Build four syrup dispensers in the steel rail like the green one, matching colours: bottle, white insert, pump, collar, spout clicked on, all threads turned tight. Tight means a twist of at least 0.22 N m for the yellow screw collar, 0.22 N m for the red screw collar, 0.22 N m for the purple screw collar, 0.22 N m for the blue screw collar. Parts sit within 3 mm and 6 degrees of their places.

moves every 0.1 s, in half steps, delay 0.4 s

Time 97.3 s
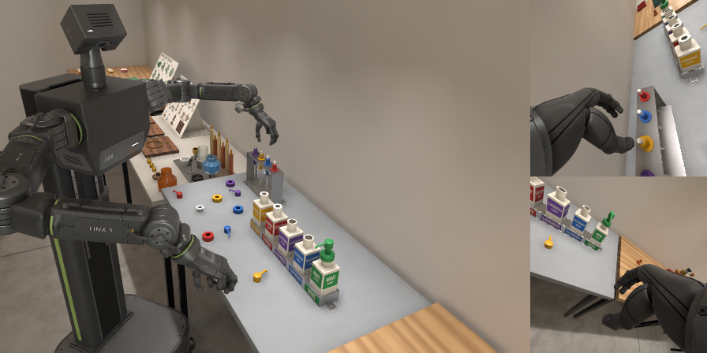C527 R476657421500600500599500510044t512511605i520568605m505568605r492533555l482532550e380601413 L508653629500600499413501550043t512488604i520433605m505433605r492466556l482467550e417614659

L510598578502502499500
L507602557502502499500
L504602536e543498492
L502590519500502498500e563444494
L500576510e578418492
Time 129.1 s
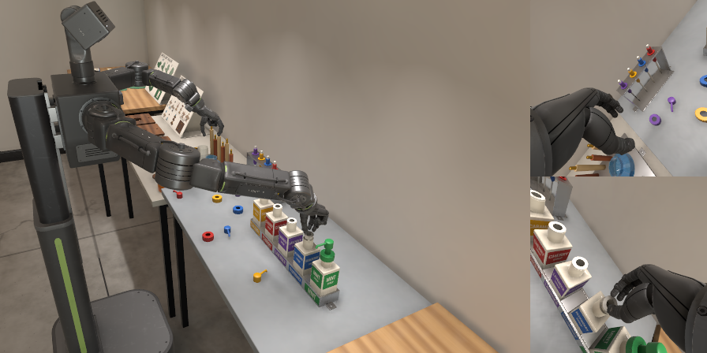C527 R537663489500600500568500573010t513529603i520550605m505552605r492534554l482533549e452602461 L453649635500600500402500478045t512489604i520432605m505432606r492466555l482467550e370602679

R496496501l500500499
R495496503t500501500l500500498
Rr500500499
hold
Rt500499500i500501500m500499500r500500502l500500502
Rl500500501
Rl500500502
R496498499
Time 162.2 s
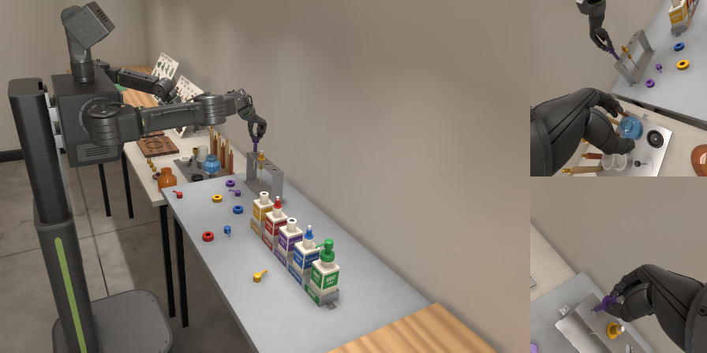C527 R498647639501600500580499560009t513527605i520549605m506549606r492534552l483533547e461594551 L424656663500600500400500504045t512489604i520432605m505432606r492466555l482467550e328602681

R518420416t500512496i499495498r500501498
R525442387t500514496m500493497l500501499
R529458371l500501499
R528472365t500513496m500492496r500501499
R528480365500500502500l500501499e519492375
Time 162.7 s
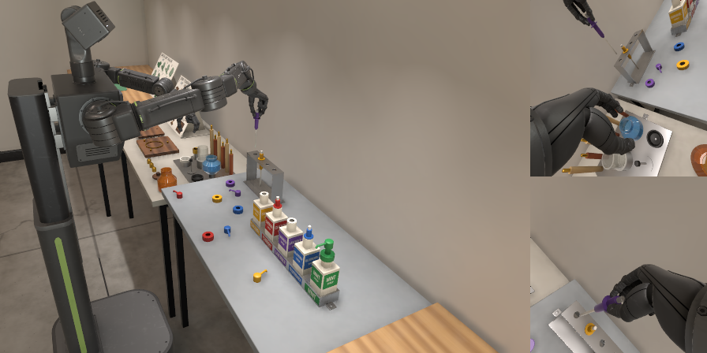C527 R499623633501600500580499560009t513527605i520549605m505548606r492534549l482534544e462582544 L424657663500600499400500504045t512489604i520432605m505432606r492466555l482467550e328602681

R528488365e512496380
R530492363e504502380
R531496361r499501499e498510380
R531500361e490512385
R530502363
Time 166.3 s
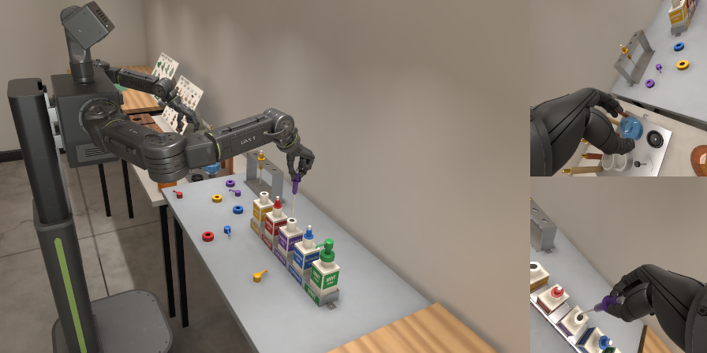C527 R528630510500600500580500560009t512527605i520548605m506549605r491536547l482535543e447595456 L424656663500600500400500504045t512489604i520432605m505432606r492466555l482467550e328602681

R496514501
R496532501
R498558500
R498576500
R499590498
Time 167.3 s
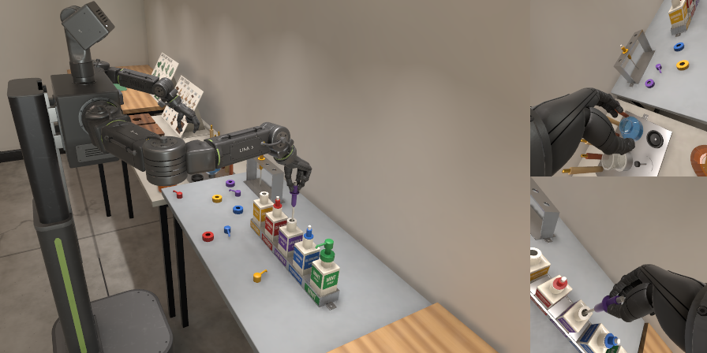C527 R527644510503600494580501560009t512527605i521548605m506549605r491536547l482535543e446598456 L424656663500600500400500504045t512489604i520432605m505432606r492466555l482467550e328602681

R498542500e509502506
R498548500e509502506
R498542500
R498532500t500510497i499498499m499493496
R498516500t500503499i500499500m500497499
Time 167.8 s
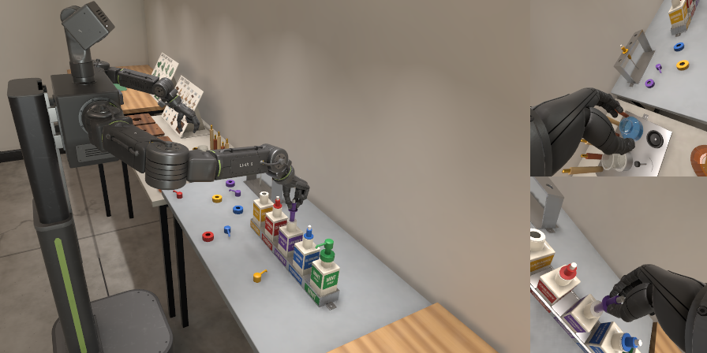C527 R527657510503600494580501560009t513527605i520549605m506548605r491536547l482535543e447600456 L424656663500600500400500504045t512489604i520432605m505432606r492466555l482467550e328602681

Rt500499500i500501500m500501500
Rt500499500i500501500m500502500
Rt500499500i500502500m500502500
Rt500498500i500503500m500503500
Rt500495500i500506500m500507500r500499501l500500501
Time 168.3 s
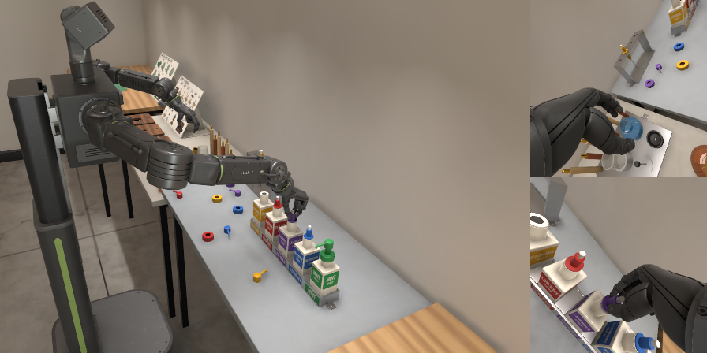C527 R527665510503600494580501560010t513526605i520549605m506549605r491536547l482535543e448601457 L424656663500600500400500504045t512489604i520432605m505432606r492466555l482467550e328602681

Rt500491499i500510500m500510500
Rt500494499r500498505l501498504
Rr500499504l501497504
Rl501498505
R498496500i500501500m500501500r500500502l500500503
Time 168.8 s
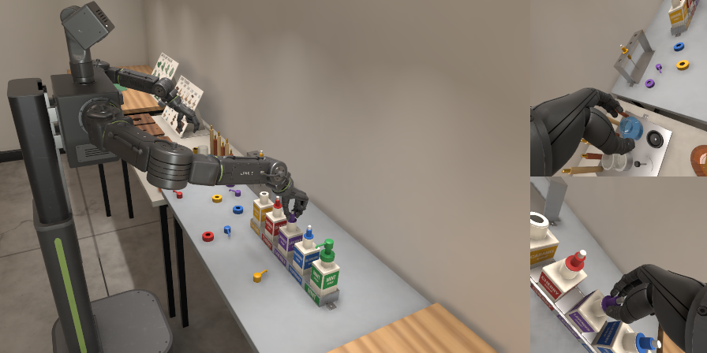C527 R527665510503600494580501560019t513522605i520554605m506554605r491535547l481535543e448601457 L424656663500600500400500504045t512489604i520432605m505432606r492466555l482467550e328602681

R497476503l500500502
R495456511r500500502
R490444541l500500501
R482446574r500500502
R477454606
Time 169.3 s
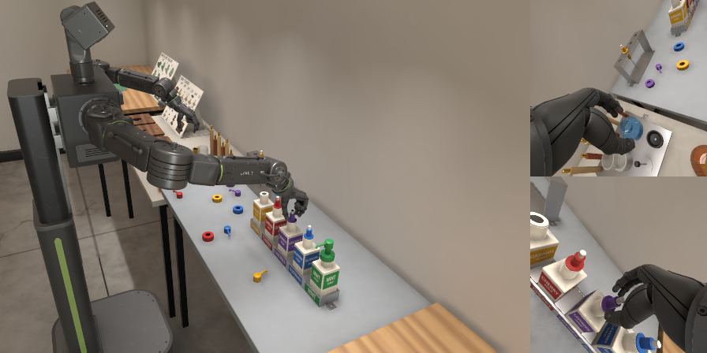C527 R527664510503600494580501560031t513517604i520561605m506561605r491534552l482533548e448600457 L424656663500600500400500504045t512489604i520432605m505432606r492466555l482467550e328602681

R473464621501498502500
R471472629r500500501e546484556
R471478631e547480563
R471482629502500500500
R471484631504500501500
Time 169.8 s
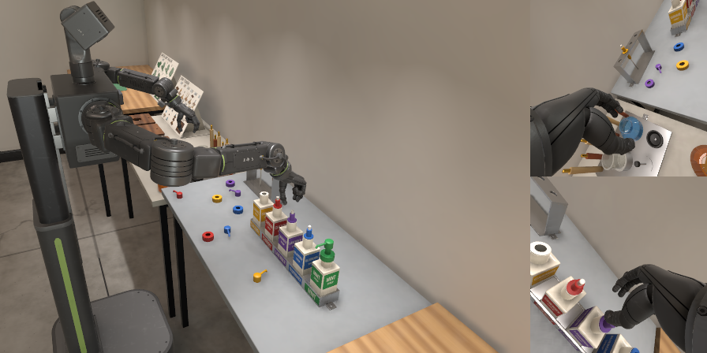C527 R525654523503600494580501560032t513517604i520561605m506561605r491534555l482533550e452598461 L424656662500600500400500504045t512489604i520432605m505432606r492466555l482467550e328602681

R471486631
R471490631
R471494629502500500500
R471496629504500501500e536490601
R471498631
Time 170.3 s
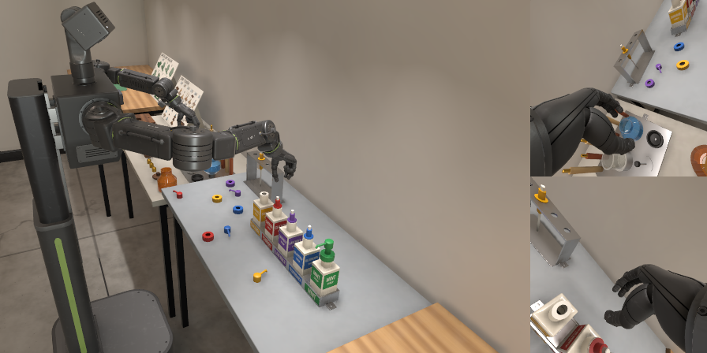C527 R519650551502600496580501560032t513517604i520561605m506561605r491534555l482533550e462595476 L424656663500600500400500504045t512489604i520432605m505432606r492466555l482467550e328602681

R471498631
R471500631502498500500
R471502629
R471506629504498501500e504506622
R472510627
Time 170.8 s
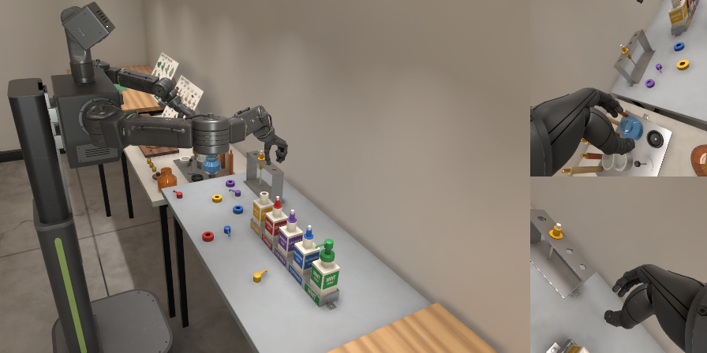C527 R513649580501600497580501560032t513517604i520561605m506561605r491534555l482533550e470594498 L424656663500600500400500504045t512489604i520432605m505432606r492466555l482467550e328602681

R472514627
R473520621504500499500
R478528602
R482534574
R490526541
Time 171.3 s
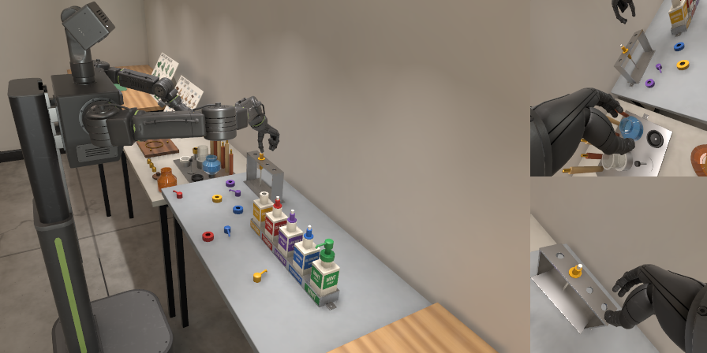C527 R507651608500600498579501561032t513517604i520561605m506561605r491534555l482533550e470595524 L424657663500600500400500504045t512489604i520432605m505432606r492466555l482467550e328602681

hold
hold
hold
hold
hold
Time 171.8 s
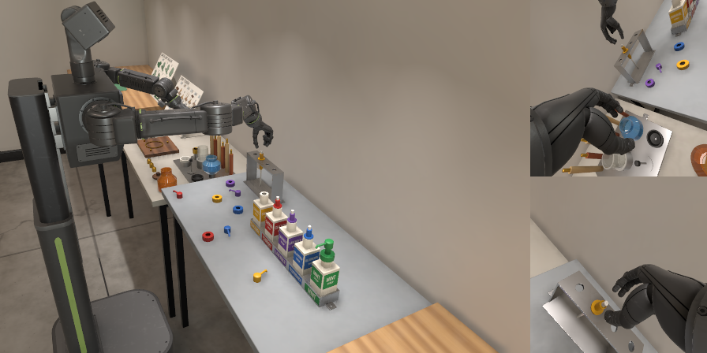C527 R503656627500600500579500561032t513517604i520561605m506561605r491534555l482533550e466600539 L424657663500600500400500504045t512489604i520432605m505432606r492466555l482467550e328602681

hold
R499500496
R499500494
hold
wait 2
R500514498
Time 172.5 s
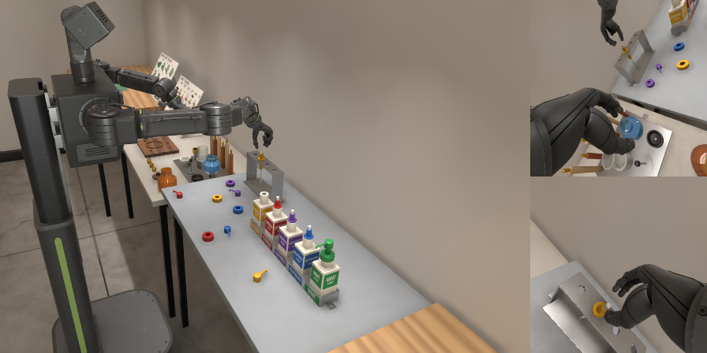C527 R504657627501600500579500561032t513517604i520561605m506561605r491534555l482533550e466601539 L424657663500600500400500504045t512489604i520432605m505432606r492466555l482467550e328602681

R500530498
R500544498e495520513
R498544500t500502500i500497500m500497500
R499536498t500504500i500495500m500495500
R499526498m500495500
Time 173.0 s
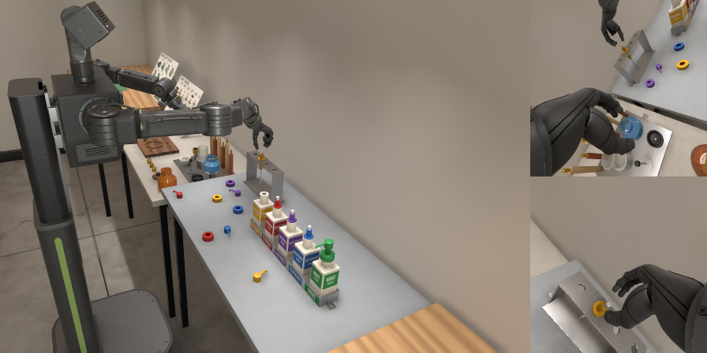C527 R504659626501600500579500561032t513517604i520561605m506561605r491534555l482533550e466602539 L424657663500600500400500504045t512489604i520432605m505432606r492466555l482467550e328602681

R499514496500502500500t500503501i500495500m500495500
Rt500503501i500495500m500495500
Rt500503500i500495500m500495500
Rt500505500i499495500m500494500
R499498498500498500500t500505500i499495500m500494500
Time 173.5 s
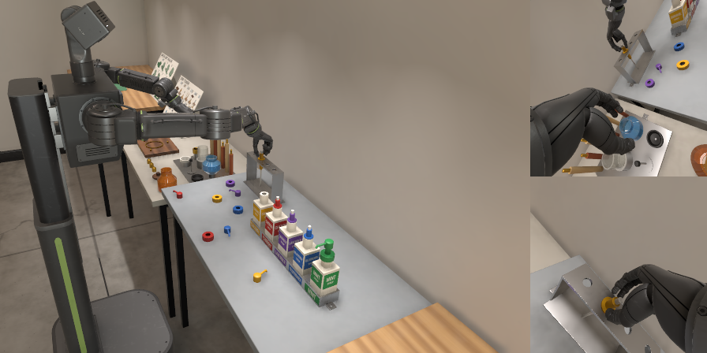C527 R504666627500600500579500561023t513521604i520556605m506556605r491534555l482533550e465605541 L424657663500600500400500504045t512489604i520432605m505432606r492466555l482467550e328602681

Rt500505500i500495500m500494500
Rt499500500i500495500m500499500
Ri500495500
Rt500506498i499498499m499496498
R499494498t501512497i499497498m499493497r500500498l501500499
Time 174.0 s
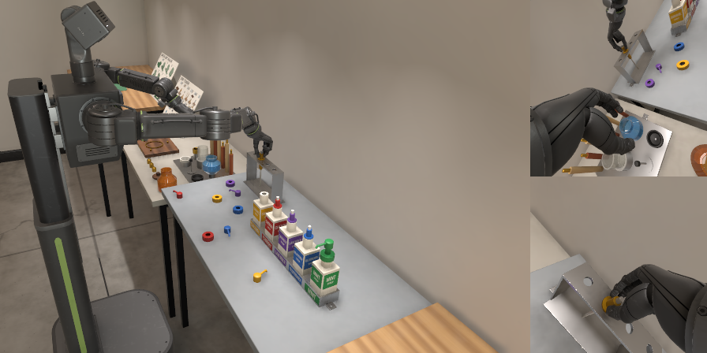C527 R504667627500600500579500561012t513525605i520549605m506549606r491534555l482533550e465605541 L424657663500600500400500504045t512489604i520432605m505432606r492466555l482467550e328602681

R499470496t501512497l501500498
R499438496r500500497
R499404496i499496499l501500498
R499380498r500500498l501500498e502436492
R499368498r500500498
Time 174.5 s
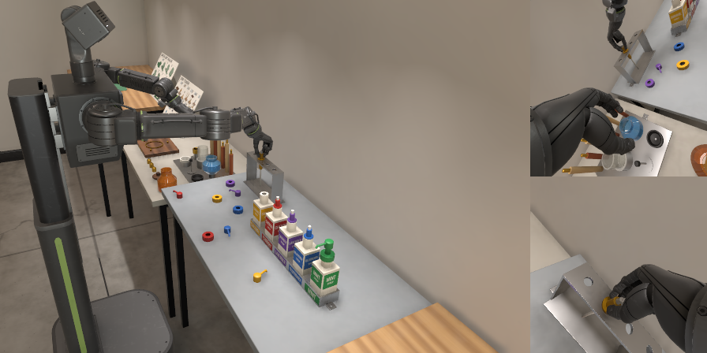C527 R504666627500600500579500561009t513526605i520547605m505548606r491534554l482533549e465605541 L424657663500600500400500504045t512489604i520432605m505432606r492466555l482467550e328602681

R497368497
R498386491i499496498r500500498l500500498
R499410479
R502436447
R502454414r500501498l500501499
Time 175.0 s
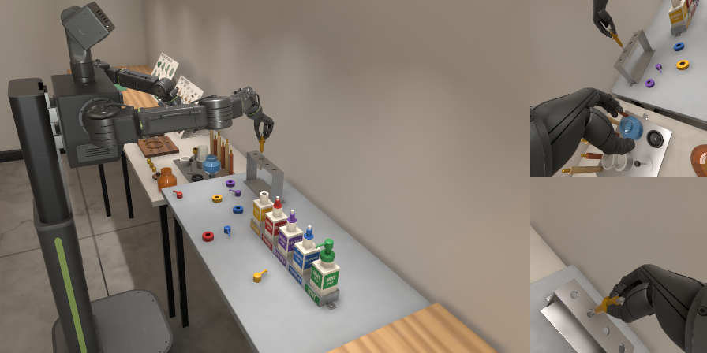C527 R504642627501600500579500561009t513526605i520547606m505548606r491534551l483533546e466592538 L424657663500600500400500504045t512489604i520432605m505432606r492466555l482467550e328602681

R503470384e521478388
R503480367t500512496i499495498l500501499e516482374
R504488361t500513496m500493497r500501499l500501499
R504492363i499494498r500501499
R504498363t500513496l500501499
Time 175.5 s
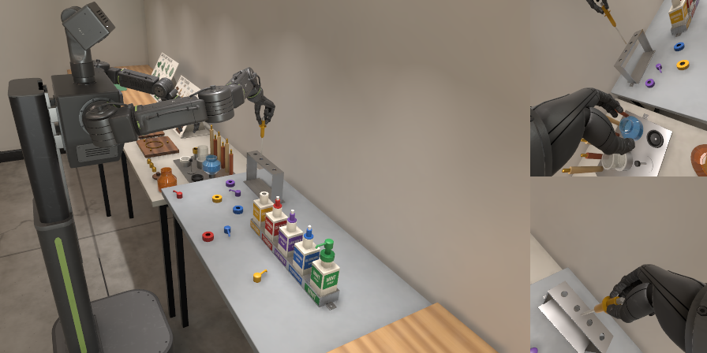C527 R504628615501600500579499561009t513526605i520547605m505548606r492534549l482534544e469585526 L424657663500600500400500504045t512489604i520432605m505432606r492466555l482467550e328602681

R504500363r500501499
R504502361500502502500e474512377
R504502361e466510383
R504506361
R503510365
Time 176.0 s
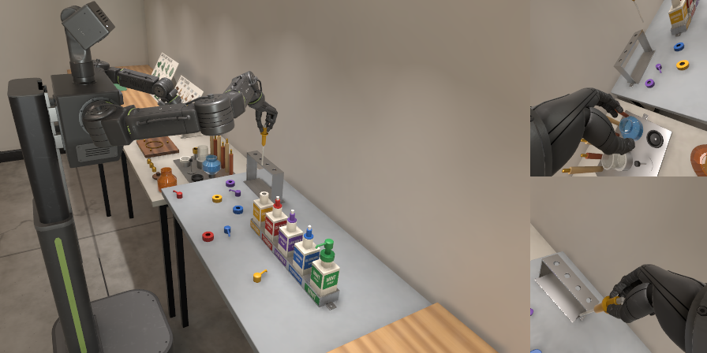C527 R505626586501600500579499561009t513527605i520547605m505548606r492535548l482535543e468585498 L424657663500600500400500504045t512489604i520432605m505432606r492466555l482467550e328602681

R503516384
R501518408
R499514444
R498506473t499509498i499496499m500494498
hold
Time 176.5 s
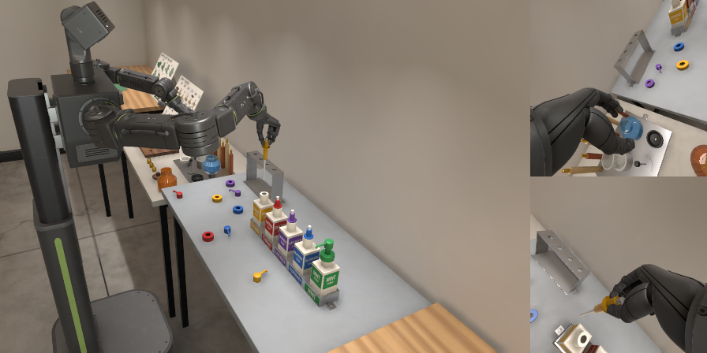C527 R507627558500600500580499560009t513527605i520547605m505548606r492536547l482535543e460589473 L424656663500600500400500504045t512489604i520432605m505432606r492466555l482467550e328602681

hold
Rt500510497m499494497
hold
hold
R498500500
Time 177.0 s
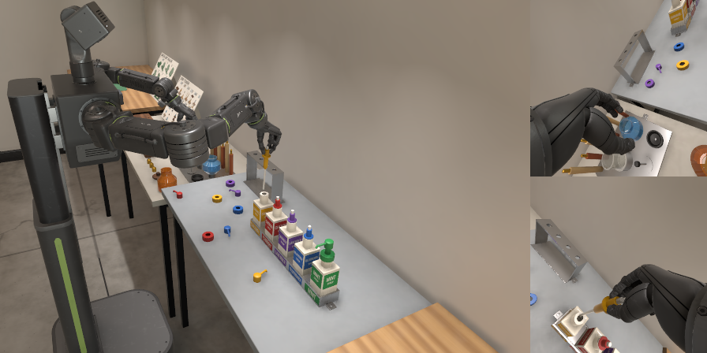C527 R507629551500600500580500560009t512526605i520547605m506549606r492536547l482535543e457591468 L424657663500600500400500504045t512489604i520432605m505432606r492466555l482467550e328602681

R498500501
hold
hold
hold
R497498497499500498500
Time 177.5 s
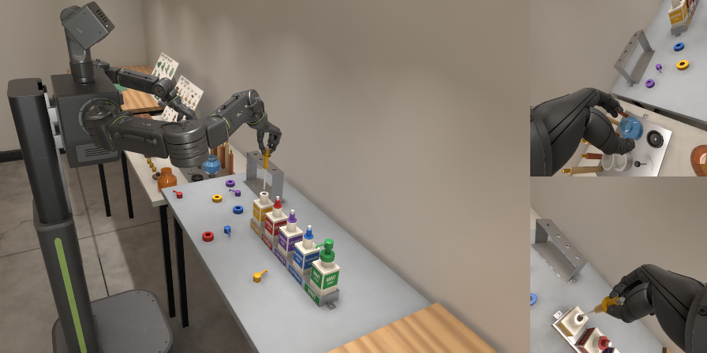C527 R507629551500600500580500560009t512526605i520547605m505548606r492536547l482535543e457591468 L424656663500600500400500504045t512489604i520432605m505432606r492466555l482467550e328602681

R495500497495500495500
R495514497
R494532499
R496558499
R498576500
R499590498e503520503
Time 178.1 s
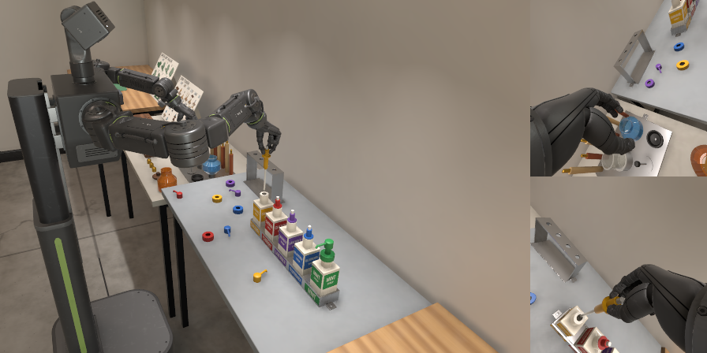C527 R506630551502600498580500560009t512526605i520547605m505548606r492536547l482535543e457591468 L424656663500600500400500504045t512489604i520432605m505432606r492466555l482467550e328602681

R499594498
R496582499
R496562499500500498500t501512497i499495498m500493497
R498546500
R499538498
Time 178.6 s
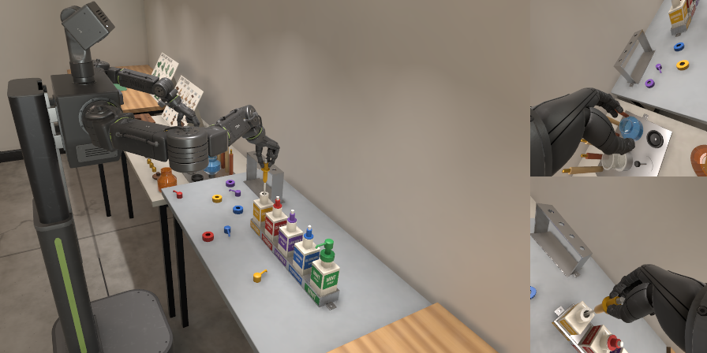C527 R506646551502600498580500560009t512526605i520547605m505548606r492536547l482535543e457595468 L424656663500600500400500504045t512489604i520432605m505432606r492466555l482467550e328602681

R499544498t501510497i499496498m500494497
R498548500
R498544500
R498534500t500508498i499497499m499496498
R498518500t500503500i500499500m500499500
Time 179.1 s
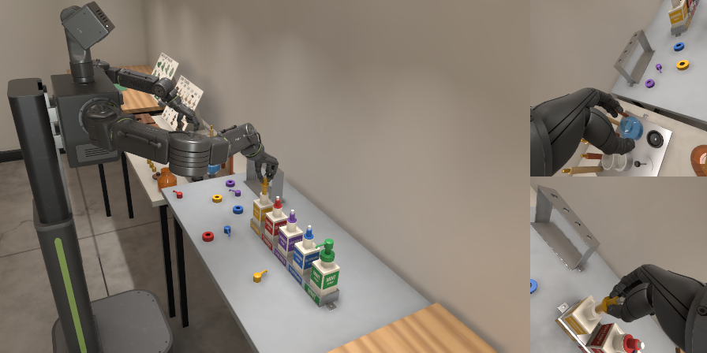C527 R506657551503600498580499560009t513526605i520547605m506548606r492536547l482535543e458599469 L424656663500600500400500504045t512489604i520432605m505432606r492466555l482467550e328602681

Rt500499500i500501500m500501500
Rt500499500i500501500m500501500
Rt500498500i500502500m500502500
Rt500498500i500503500m500502500
Rt500495500i500506500m500507500r500499501l500499501
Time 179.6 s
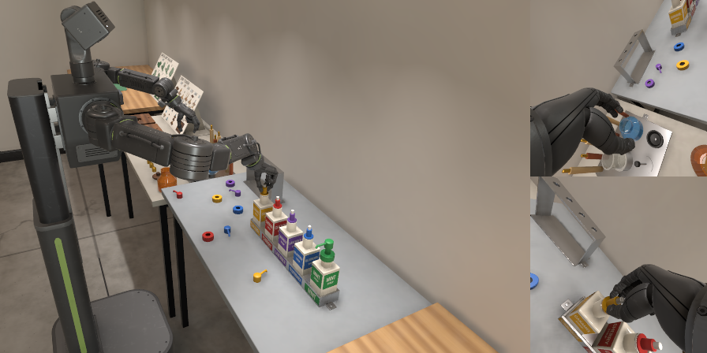C527 R506664551503600498580499560011t513525605i520548605m506549606r492536547l482535543e458601470 L424656663500600500400500504045t512489604i520432605m505432606r492466555l482467550e328602681

Rt500492499i500510500m500511499r500499504l500500502
Rt500495499i500509500m500509499r500499503l500499503
Rr500499506l501498504
Rl501498504
R498496500i500501500l500500503
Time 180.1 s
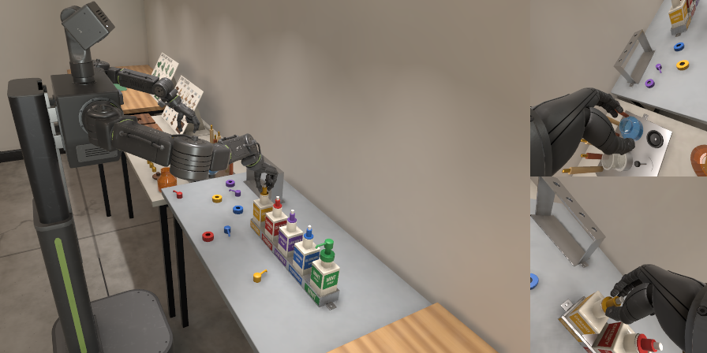C527 R506664551503600498580499560022t513520605i520554605m506556606r492535548l481535544e458601470 L424656663500600500400500504045t512489604i520432605m505432606r492466555l482467550e328602681

R498480501r500500502l500500502
R494464509t500497500i500504500m500503500
R483464535500498500500t500492500i500509500m500508500r500500501
R470478567500496500500t500489500i500512500m500511500l500500501e527488541
R458496597501492502500
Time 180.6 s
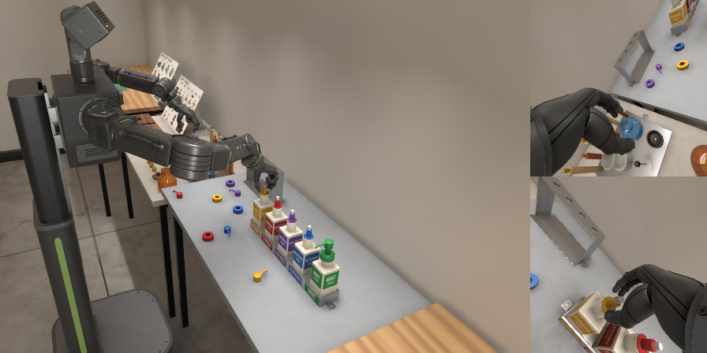C527 R506664551503600498580499560031t513517604i520560605m506561605r492534554l482533549e458601470 L424656663500600500400500504045t512489604i520432605m505432606r492466555l482467550e328602681

R450510614501492502500
R447522619501492502500
R447526621502492500500e538516601
R447532619502492500500e532520608
R445534618502492500500e525522611
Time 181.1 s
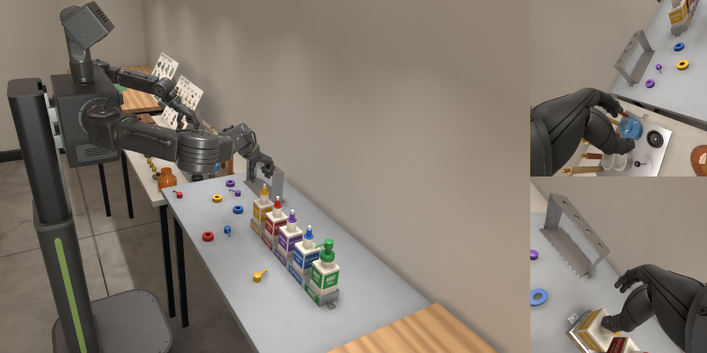C527 R500660565502600498578500563053t513507604i520572605m506572605r492534555l482533550e464600479 L424656663500600500400500504045t512489604i520432605m505432606r492466555l482467550e328602681

R445538618502492500500e517528617
R447540619502492500500e509532617
R447544617502492500500e501534617
R450548616502492500500e492538613
R449552611502492500500e483542615
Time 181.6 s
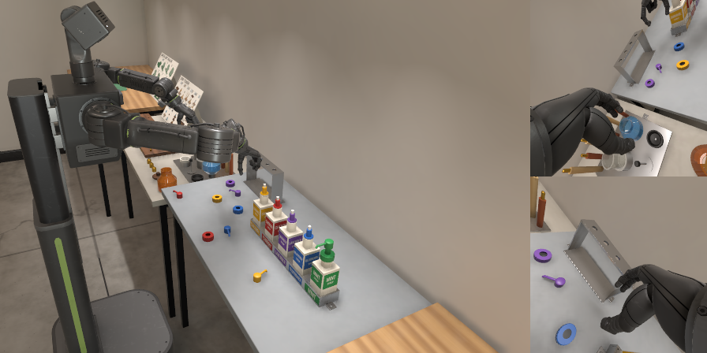C527 R489667592501600498574500567054t513506604i520573605m506572605r492534555l482533550e470604502 L424656663500600500400500504045t512489604i520432605m505432606r492466555l482467550e328602681

R451556610502494500500e474546611
R452564606502494500500e465548611
R456570597502494500500
R465572576
R478566550502496499500
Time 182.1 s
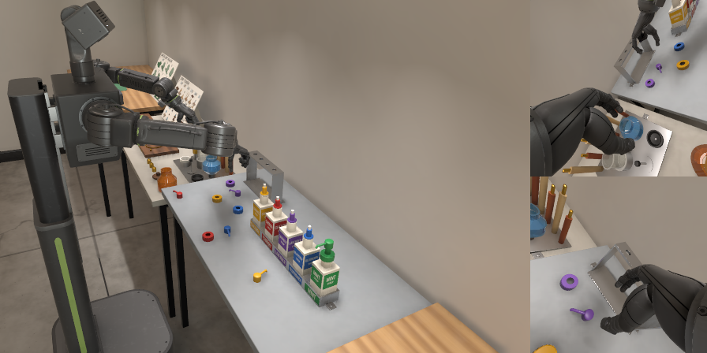C527 R478678617500600499570501571054t513506604i520573605m506572605r492534555l482533550e468612527 L424657663500600500400500504045t512489604i520432605m505432606r492466555l482467550e328602681

R488546524
hold
R500506498502500500500
hold
hold
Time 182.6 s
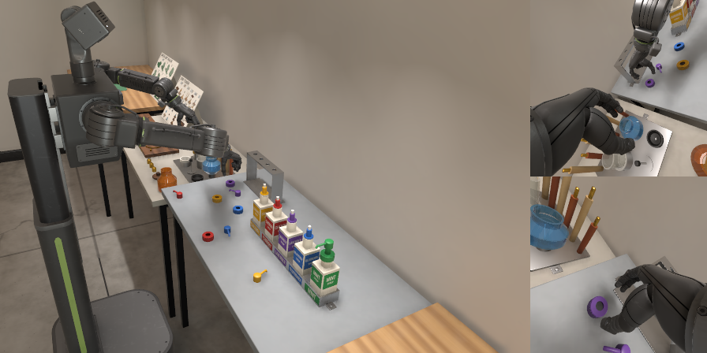C527 R471692633500600499568501574054t513506604i520573605m506572605r492534555l482533550e461622544 L424657663500600500400500504045t512489604i520432605m505432606r492466555l482467550e328602681

R500516498
R500532498
R500546498
R500546498t500504500i500497500m500497500
R499538496t500506500i500494500m500495500e487518511
